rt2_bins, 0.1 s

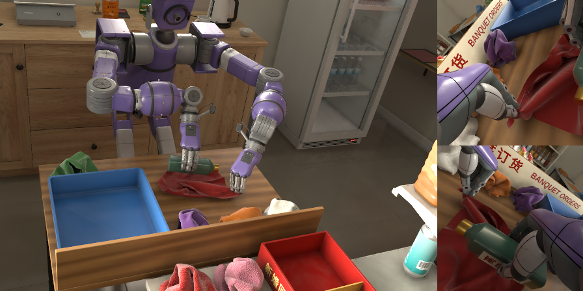R 525 -6 67, 0 0 -100, 97 -25 0, 41, tips 16 19 125, 21 75 126, 3 75 125, -13 75 121. L 660 107 48, 0 0 -100, -64 77 0, 0, tips 13 -41 125, 21 -51 126, 3 -48 126, -12 -47 121. Base. Camera 1686 -533 927, -75 40 -52, 38 91 16

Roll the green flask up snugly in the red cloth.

0 128 128 128 128 128 128 184 128 128 128 128 128 128 128 128 128 128 128 128 128 128 128 128 128 128 255 128 128 128 128 128 128 128 128 128 128 128 128 128 128 128
